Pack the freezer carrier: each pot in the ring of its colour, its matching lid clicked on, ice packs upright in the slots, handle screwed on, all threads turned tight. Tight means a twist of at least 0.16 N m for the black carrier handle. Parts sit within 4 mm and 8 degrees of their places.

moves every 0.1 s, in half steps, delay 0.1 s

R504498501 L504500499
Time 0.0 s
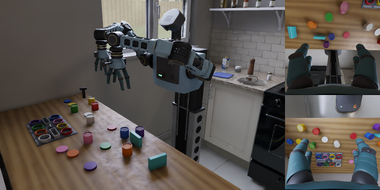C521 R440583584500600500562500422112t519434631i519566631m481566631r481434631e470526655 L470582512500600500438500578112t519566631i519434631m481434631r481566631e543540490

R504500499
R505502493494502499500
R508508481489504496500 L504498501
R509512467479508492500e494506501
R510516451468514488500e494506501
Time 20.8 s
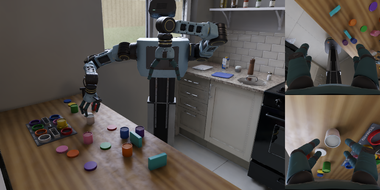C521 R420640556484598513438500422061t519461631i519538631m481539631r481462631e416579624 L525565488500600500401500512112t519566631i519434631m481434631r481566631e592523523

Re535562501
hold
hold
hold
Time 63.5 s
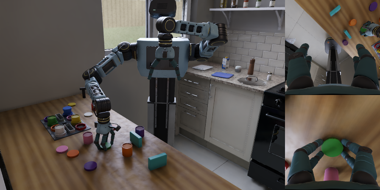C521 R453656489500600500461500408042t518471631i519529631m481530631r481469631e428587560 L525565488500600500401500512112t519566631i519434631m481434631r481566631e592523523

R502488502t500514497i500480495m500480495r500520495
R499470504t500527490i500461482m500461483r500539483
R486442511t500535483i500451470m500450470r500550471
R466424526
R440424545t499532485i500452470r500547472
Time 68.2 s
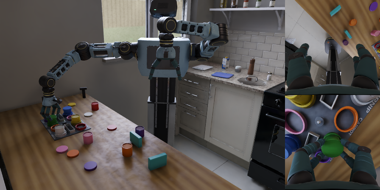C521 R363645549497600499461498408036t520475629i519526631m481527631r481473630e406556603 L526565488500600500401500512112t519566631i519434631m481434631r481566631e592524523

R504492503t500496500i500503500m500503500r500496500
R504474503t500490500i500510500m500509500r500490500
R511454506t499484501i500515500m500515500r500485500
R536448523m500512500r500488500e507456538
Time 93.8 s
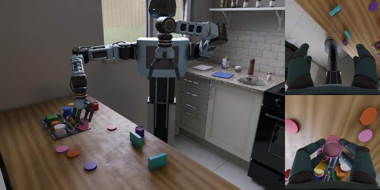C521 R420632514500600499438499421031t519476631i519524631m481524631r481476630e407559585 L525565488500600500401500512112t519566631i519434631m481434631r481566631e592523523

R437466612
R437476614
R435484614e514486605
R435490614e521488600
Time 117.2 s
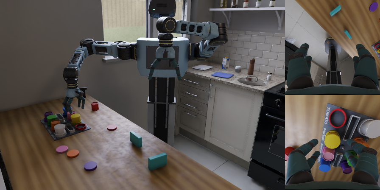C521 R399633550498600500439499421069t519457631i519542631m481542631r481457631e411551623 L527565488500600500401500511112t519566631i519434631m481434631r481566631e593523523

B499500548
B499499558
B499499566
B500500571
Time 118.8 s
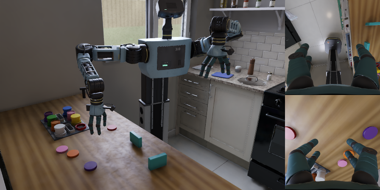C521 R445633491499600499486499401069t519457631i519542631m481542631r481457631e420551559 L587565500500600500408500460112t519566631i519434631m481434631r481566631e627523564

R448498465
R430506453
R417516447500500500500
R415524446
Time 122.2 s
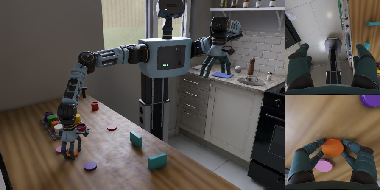C521 R416656473500600500487500401044t519473631i519532631m481532631r481468631e428559536 L587565500500600500408500460112t519566631i519434631m481434631r481566631e627523564

R498486508500502500500t500512497i500481496m500480495r500519495
R493470513500506500500t500524491i500462485m500460484r500538485
R482448529500508500500t500533483i500451471m500448470r500548471
R470436551500510500500i500453473m500450471r500547473
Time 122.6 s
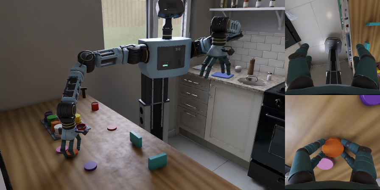C521 R415654474500600500485500401035t519476630i519527631m481529631r481473630e427558538 L587566500500600501408500460112t519566631i519434631m481434631r481566631e627523564

R455436575500510500500t499531485i500454473e468472581
R443444593500512498500t498529486e472476590
R436456599500512498500m500451472
R432466605500512498500
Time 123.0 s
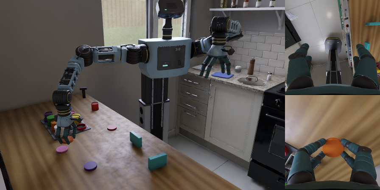C521 R406643487500600500478500402034t520477629i519527630m481529631r481474630e421553552 L587565500500600500408500460112t519566631i519434631m481434631r481566631e628523564

R432472605500510500500
R432476607500510500500
R432480607502512500500
R430486608502512500500
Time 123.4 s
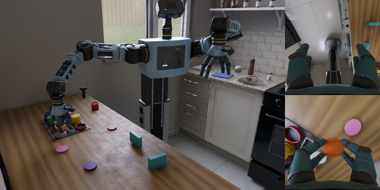C521 R393638506500600499472499404034t520477629i519527630m481529631r481474630e419548568 L587565500500600501408500460112t519566631i519434631m481434631r481566631e628523564

R428490608502512500500e505498558
R430492606500512500500
R438496598500512500500
R447500583500510500500
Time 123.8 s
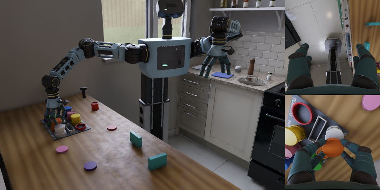C521 R380636524500600500464500407034t520477629i519527630m481529631r481474630e420547579 L587565500500600500408500460112t519566631i519434631m481434631r481566631e628523564

R464506556502508500500
R481510533
R493508513
R499504506
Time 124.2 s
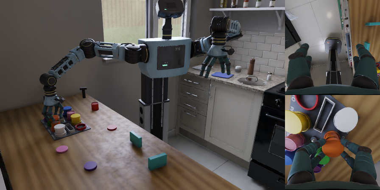C521 R374638534500600500460501408034t520477629i519527630m481529631r481474630e421548584 L587565500500600500408500460112t519566631i519434631m481434631r481566631e627523564

hold
hold
hold
R505508503497500504500
R507516504497500505500
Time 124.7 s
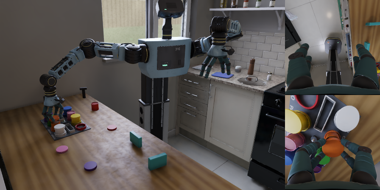C521 R373638534500600501460501408034t520477629i519527630m481529631r481474630e421548584 L587565500500600500408500460112t519566631i519434631m481434631r481566631e628523564

R507524504
R505528503
R504528503
R502524502
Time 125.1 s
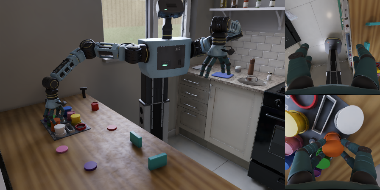C521 R374643534498600499460499408034t520477629i519527630m481529631r481474630e421549584 L587565500500600500408500460112t519566631i519434631m481434631r481566631e627523564

R502518502i501454473m501451471r501546473
R501520504
R500526502
R500530502
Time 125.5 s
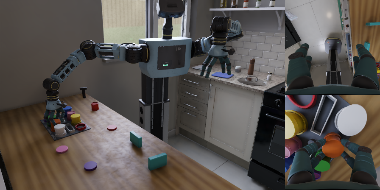C521 R375645534497600499460498408034t520477629i519527630m481529631r481474630e420551583 L588565500500600500408500460112t519566631i519434631m481434631r481566631e627523564

R500528502
hold
hold
R500512502t499523491i500462483m500460482r500536483
R502498502t500508498i500486497m500485497r500513497
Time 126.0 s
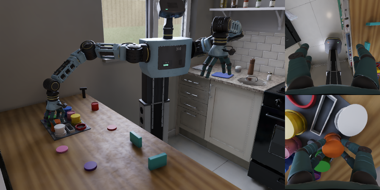C521 R375645534497600499460498408034t520478629i519527630m481529631r481474630e420551582 L588566501500600500408500460112t519566631i519434631m481434631r481566631e627523564

R502496502t500499500i500501500m500501500r500499500
R502492502t500497500i500503500m500503500r500497500
R504474503t500496500i500505500m500505500r500496500
R509454498t499483501i500514500m500514500r500486500
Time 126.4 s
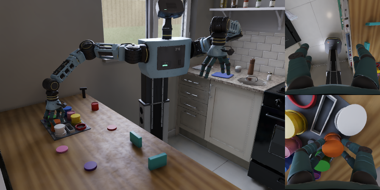C521 R374645534498600499460499408039t520475629i519530631m481532631r481471630e420550583 L587565500500600501408501460112t519566631i519434631m481434631r481566631e627523564

R531452469t499480501i500515500m500515500r500483500
R553462439t499487501i500509500m500507500r500489501
R570478416t499496501i500503500m500501500r500496501
R576486405
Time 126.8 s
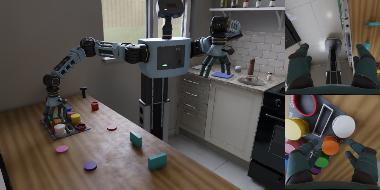C521 R379637529498600499460498408070t519457631i519543631m481545631r481457631e421546584 L587565500500600500408500460112t519566631i519434631m481434631r481566631e628523564

R578492403t500501500m500498500r500501500
R578494405t500501500
R580496406498500498500
R580498406
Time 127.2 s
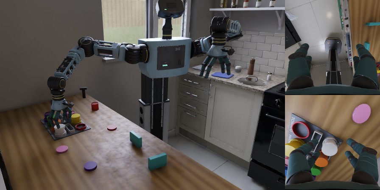C521 R393636512498600500460499408069t519458631i519543631m481543631r481458631e420544575 L587565500500600500408500460112t519566631i519434631m481434631r481566631e627523564

R580500406e498524428
R578502403e502526427
R578504403e507528424
R578506403e512528419
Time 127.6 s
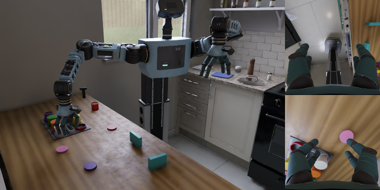C521 R407636494498600500460499408069t519458631i519543631m481542631r481458631e420547563 L587565500500600500408500460112t519566631i519434631m481434631r481566631e628523564

R578508405e517532416
R578510405
R578512405
R580516406498500498500
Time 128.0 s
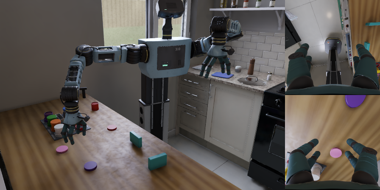C521 R421637476499600500460499408069t519458631i519543631m481542631r481458631e423553548 L587565500500600500408500460112t519566631i519434631m481434631r481566631e628523564

R577522407
R575528411
R564536423
R550542441
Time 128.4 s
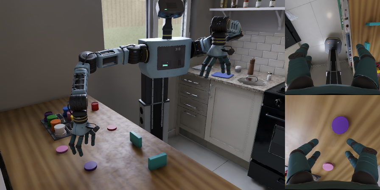C521 R435641459500600500460500408069t519458631i519543631m481542631r481458631e431559531 L587565500500600500408500460112t519566631i519434631m481434631r481566631e628523564

R531540465
R515532487
R504520499
hold
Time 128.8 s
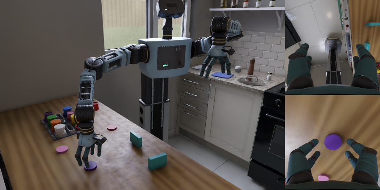C521 R442649451500600500460500408069t519458631i519542631m481542631r481458631e439564522 L587565500500600500408500460112t519566631i519434631m481434631r481566631e628523564

hold
R499498504
hold
hold
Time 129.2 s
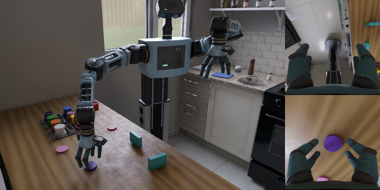C521 R442650450500600499460499408069t519458631i519542631m481542631r481458631e440565522 L587565500500600500408500460112t519566631i519434631m481434631r481566631e628523564

hold
R500516502t500505500i500495500m500495500r500505500
R500532502502500500500
R500538502t500505500i500495500m500495500r500505500
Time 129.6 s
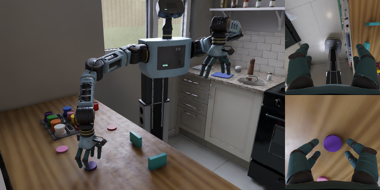C521 R442652451500600500460499408065t519460631i519541631m481541631r481460631e440565522 L587565500500600500408500460112t519566631i519434631m481434631r481566631e628523564

R502528502t500505500i500495500m500495500r500505500
R502514502t500505500i500495500m500495500r500505500
Rt500505500i500495500m500495500r500505500
R501502504t500505500i500495500m500495500r500505500
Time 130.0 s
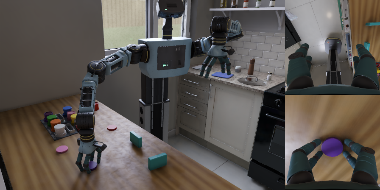C521 R442656450500600500460500408055t519465631i519536631m481536631r481465631e443568520 L587565500500600500408500460112t519566631i519434631m481434631r481566631e628523564

Rt500505500i500495500m500495500r500505500
Rt500505500i500495500m500495500r500505500
Rt500505500i500495500m500495500r500505500
Rt500505500i500495500m500495500r500505500
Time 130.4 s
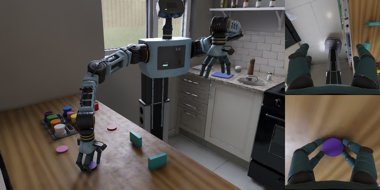C521 R442656450500600500460500408047t519469631i519531631m481532631r481470631e443568520 L587565500500600500408500460112t519566631i519434631m481434631r481566631e627523564

R499500504t500505500i500499500m500495500r500501500
R496488507500502500500t500502500m500499500
R491474516t500513497i500479495m500480495r500521494
R475456536500504500500t500526490i500460483m500461483r500540482
